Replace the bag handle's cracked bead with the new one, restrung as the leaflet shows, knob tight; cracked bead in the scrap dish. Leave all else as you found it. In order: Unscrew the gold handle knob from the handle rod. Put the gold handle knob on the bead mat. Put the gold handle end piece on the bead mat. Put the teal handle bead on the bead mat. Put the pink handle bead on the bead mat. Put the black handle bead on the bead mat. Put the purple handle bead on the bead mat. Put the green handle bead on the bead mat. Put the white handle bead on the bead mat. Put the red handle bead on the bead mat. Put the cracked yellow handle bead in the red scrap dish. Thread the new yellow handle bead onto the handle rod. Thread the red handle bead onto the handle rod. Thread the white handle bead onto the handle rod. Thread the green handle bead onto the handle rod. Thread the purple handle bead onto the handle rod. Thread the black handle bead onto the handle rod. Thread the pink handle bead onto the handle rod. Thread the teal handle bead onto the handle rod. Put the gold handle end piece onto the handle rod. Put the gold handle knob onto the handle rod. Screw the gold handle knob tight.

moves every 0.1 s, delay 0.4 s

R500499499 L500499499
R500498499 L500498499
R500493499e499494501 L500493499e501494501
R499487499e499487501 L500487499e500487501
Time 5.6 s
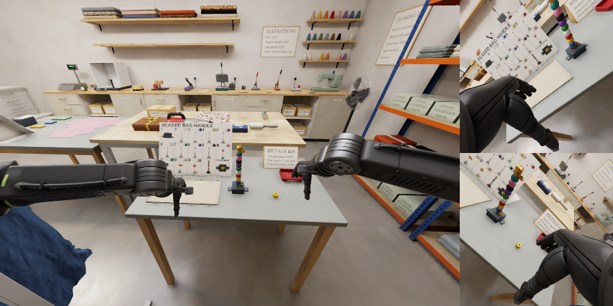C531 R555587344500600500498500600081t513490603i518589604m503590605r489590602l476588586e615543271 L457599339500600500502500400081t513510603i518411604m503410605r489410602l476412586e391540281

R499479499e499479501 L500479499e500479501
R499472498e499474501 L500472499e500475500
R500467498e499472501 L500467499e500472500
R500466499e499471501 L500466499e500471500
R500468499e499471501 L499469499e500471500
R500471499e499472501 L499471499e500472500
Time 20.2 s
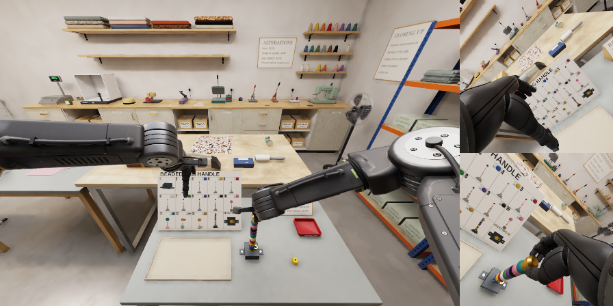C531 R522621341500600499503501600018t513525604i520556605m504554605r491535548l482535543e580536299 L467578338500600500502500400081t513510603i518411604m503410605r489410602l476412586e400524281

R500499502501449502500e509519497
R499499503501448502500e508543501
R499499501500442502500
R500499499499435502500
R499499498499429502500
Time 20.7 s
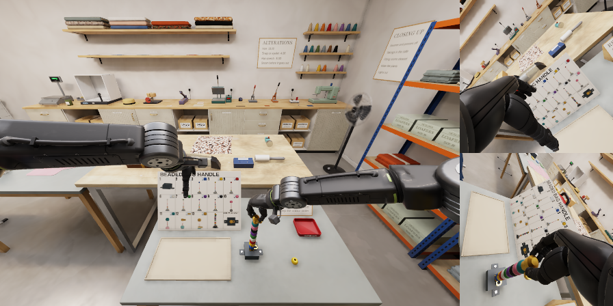C531 R523622341502600500419502558017t513525604i520556605m504554604r491535548l482535543e598545292 L467579338500600500502500400081t513510603i518411604m503410605r489410602l476412586e400524281

R498499497498426502500e458526528
R497499497498424502500t500519493m501493497r500501499e445507532
R497499497498437502500e446492529
R498498498498459501500
hold
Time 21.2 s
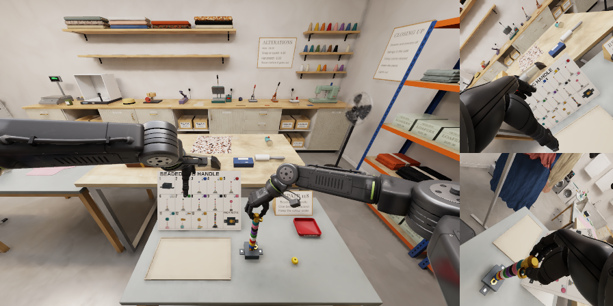C531 R523621341502600502401503485018t513525604i520555605m504554604r491535548l482535543e596559294 L467578338500600500502500400081t513510603i518411604m503410605r489410602l476412586e400524281

hold
R500499498500498500500
hold
hold
Rt501514496i499492498m500494498
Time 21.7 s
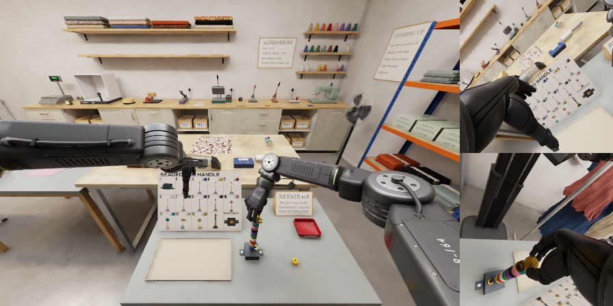C531 R522622341500600500432500427018t512525604i520556605m506555605r491536547l482535543e580560303 L467579338500600500502500400081t513510603i518411604m503410605r489410602l476412586e400524281

R500500499500504500500t500505499i499497499m500498499e499496500 Le501501500
R500500499500522500500t500499500i500501500m500501500e514494494
R501500499500543500500t500499500m500501500
R501499498500560500500t501499500i500502500m500502500e542487478
R501499498500568500500t501498500i500503500m500502500
R501498498500570501500t501494500i500505500m500505500r500499501l500500501e533469476
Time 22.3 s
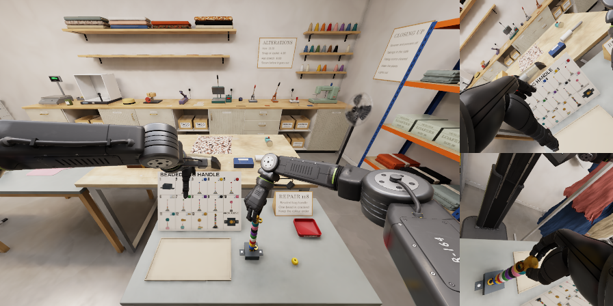C531 R522622341500600500431500428019t511524604i520556605m506555605r491536547l482535543e580559303 L467579338500600500502500400081t513510603i518411604m503410605r489410602l476412586e400524281

R499498498501569502500i500504500r500498503l500499503
R498498498501557503500i500502500m500503500r500499505l500499502
R497497498501543503500t501499500l501499504
R499497498501532502500r500500502e474452500
R500498498500527501500r500500502l500499503e473460501
